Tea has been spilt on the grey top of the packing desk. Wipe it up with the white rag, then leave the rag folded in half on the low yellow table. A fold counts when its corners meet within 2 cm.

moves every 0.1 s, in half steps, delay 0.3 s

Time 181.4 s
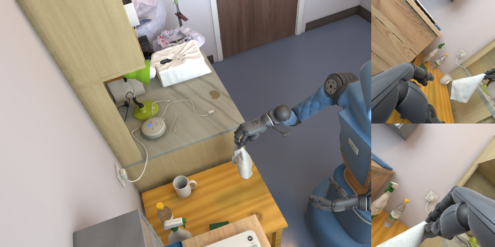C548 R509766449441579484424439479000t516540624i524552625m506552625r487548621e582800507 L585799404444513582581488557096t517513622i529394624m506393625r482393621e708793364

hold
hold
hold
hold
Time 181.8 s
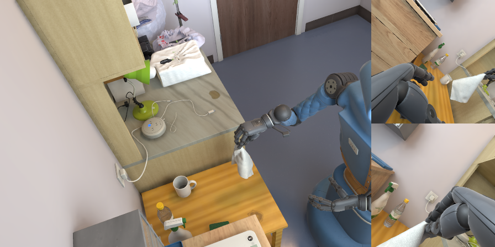C548 R509766449441579484424439479000t516540624i524552625m506552625r487548621e582800507 L585799404444513582581488557096t517513622i529394624m506393625r482393621e708793364

hold
hold
hold
hold
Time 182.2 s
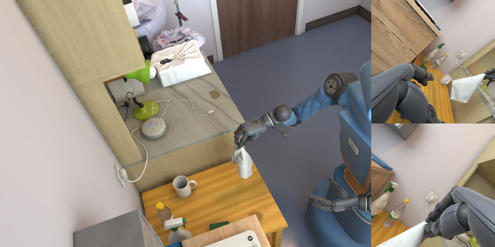C548 R509766449441579484424439479000t516540624i524552625m506552625r487548621e582800507 L585799404444513582581488557096t517513622i529394624m506393625r482393621e708793364

hold
hold
hold
hold
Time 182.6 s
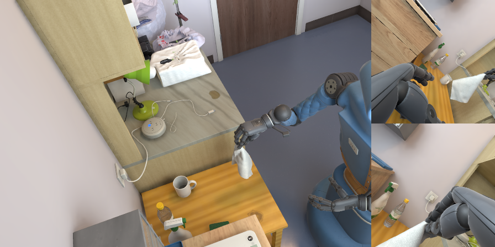C548 R509766449441579484424439479000t516540624i524552625m506552625r487548621e582800507 L585799404444513582581488557096t517513622i529394624m506393625r482393621e708793364

R498472506500502506500
R491444513499504510500
R486420517498508514500
R483408520497510516500e445464490
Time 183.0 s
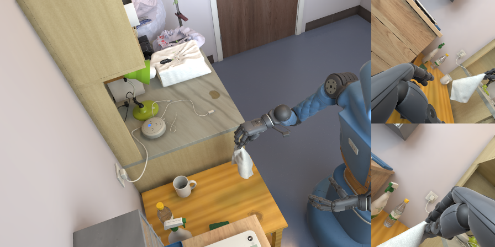C548 R509764449440578484425438479000t516540624i524552625m506552625r487548621e581800507 L585799404444513582581488557096t517513622i529394624m506393625r482393621e708793364

R482402521496510517500
R481402526496510517500
R480406533496512517500
R478410541497514516500
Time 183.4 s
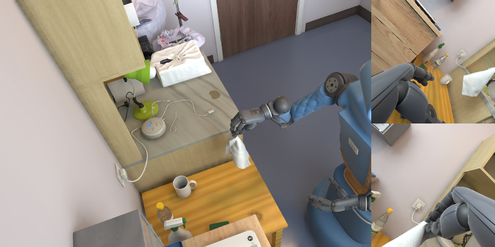C548 R505745454430570487431429485000t516540624i524552625m506552625r487548621e570792505 L585799404444513582581488557096t517513622i529394624m506393625r482393621e708793364

R475420557498514514500
R473432572498514511500
R472450582499514507500
R474464588500516506500
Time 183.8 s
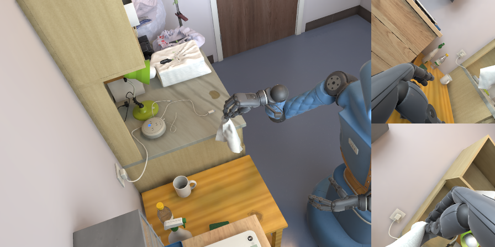C548 R499725464422562493439421493000t516540624i524552625m506552625r487548621e560783505 L585799404444513582581488557096t517513622i529394624m506393625r482393621e708793364

R474480594500516503500
R473488596500514500500
R473492596500514497500
R475494597500516497500
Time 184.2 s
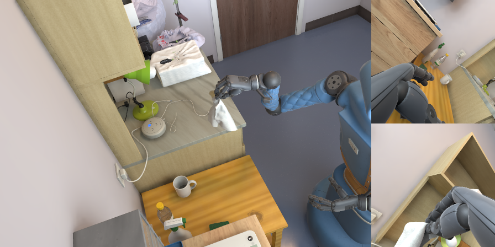C548 R492717483419559502441419501000t516540624i524552625m506552625r487548621e560778513 L585799404444513582581488557096t517513622i529394624m506393625r482393621e708793364

R475494597500516500500
R476494598500514500500
R478496597500514497500
R480498597500514497500
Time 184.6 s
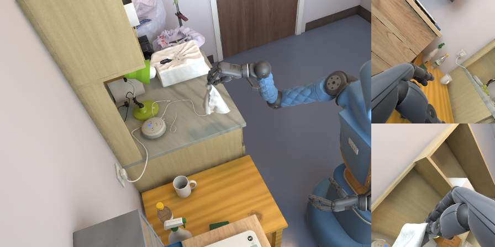C548 R486716506421560510440420508000t516540624i524552625m506552625r487548621e563777521 L585799404444513582581488557096t517513622i529394624m506393625r482393621e708793364

R482500598500514497500
R482502598500512497500
R482504598500512497500
R485506598498512496500
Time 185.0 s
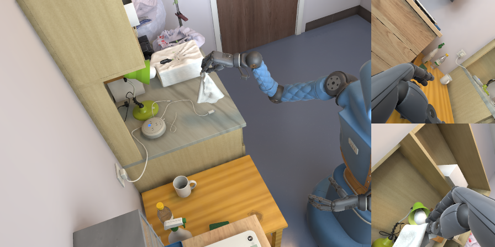C548 R480717528424562518440422514000t516540624i524552625m506552625r487548621e566774528 L585799404444513582581488557096t517513622i529394624m506393625r482393621e708793364

R487508597498510496500
R489508599498510496500
R491510600500510494500
R490510597500510494500
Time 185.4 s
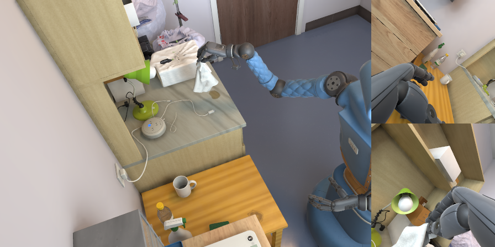C548 R476719551427565523438424520000t516540624i524552625m506552625r487548621e569770534 L585799404444513582581488557096t517513622i529394624m506393625r482393621e708793364

R490510594498510496500
R491510587498510496500
R495506567500508497500
R499502541
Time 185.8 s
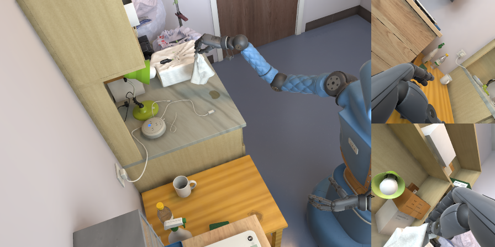C548 R473723573432568527437427525000t516540624i524552625m506552625r487548621e571765539 L585799404444513582581488557096t517513622i529394624m506393625r482393621e708793364

R501498517500502500500
R502496504
hold
hold
